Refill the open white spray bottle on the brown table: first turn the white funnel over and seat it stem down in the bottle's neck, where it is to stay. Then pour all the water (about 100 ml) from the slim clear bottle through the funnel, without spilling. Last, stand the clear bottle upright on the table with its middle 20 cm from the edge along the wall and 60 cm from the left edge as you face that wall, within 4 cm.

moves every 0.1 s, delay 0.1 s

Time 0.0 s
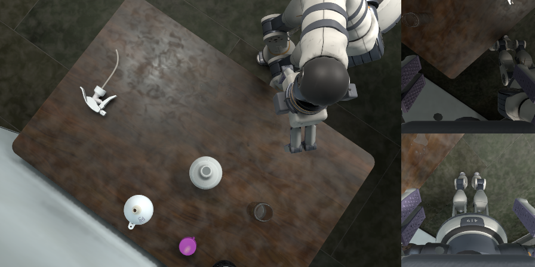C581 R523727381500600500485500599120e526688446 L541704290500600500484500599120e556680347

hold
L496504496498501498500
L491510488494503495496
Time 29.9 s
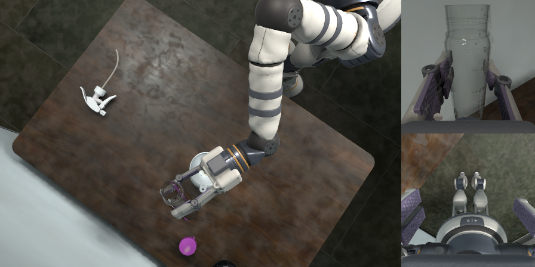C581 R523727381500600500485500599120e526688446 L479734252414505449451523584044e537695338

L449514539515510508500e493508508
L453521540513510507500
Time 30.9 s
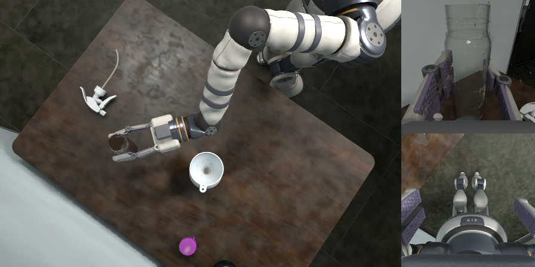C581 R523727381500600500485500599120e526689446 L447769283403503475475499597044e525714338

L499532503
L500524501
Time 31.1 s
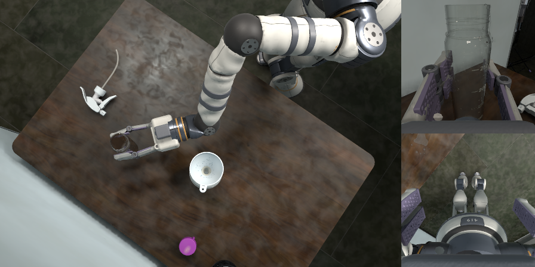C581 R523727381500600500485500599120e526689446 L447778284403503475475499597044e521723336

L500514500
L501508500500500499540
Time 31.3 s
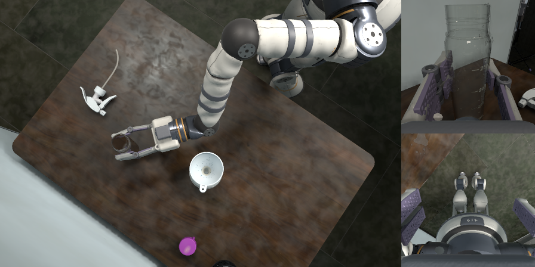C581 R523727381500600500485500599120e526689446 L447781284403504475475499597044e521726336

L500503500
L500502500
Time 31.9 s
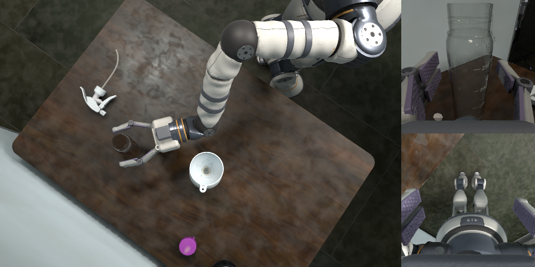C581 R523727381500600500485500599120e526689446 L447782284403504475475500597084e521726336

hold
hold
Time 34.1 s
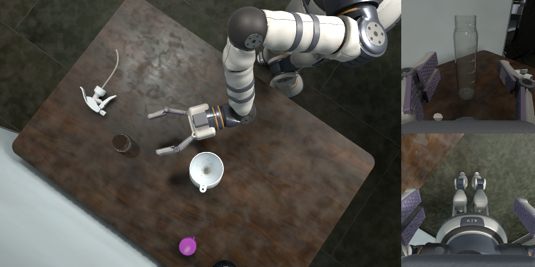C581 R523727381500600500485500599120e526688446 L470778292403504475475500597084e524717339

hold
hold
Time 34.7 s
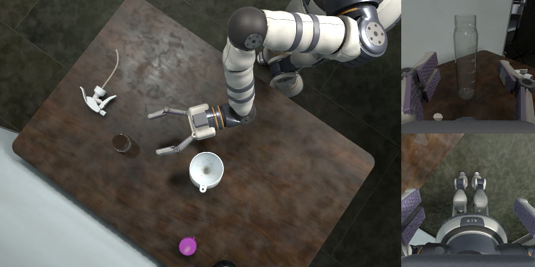C581 R523727381500600500485500599120e526688446 L470778292403504475475500597084e524717339

hold
hold
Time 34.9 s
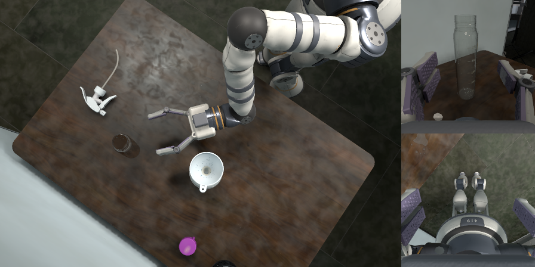C581 R523727381500600500485500599120e526688446 L470778292403504475475500597084e524717339

hold
hold
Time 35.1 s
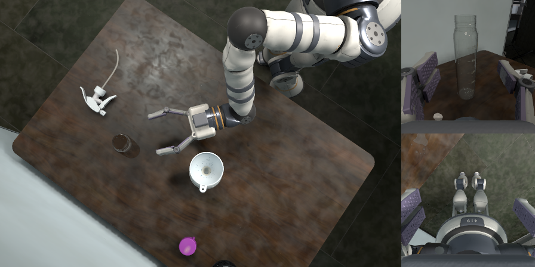C581 R523727381500600500485500599120e526688446 L470778292403504475475500597084e524717339

done
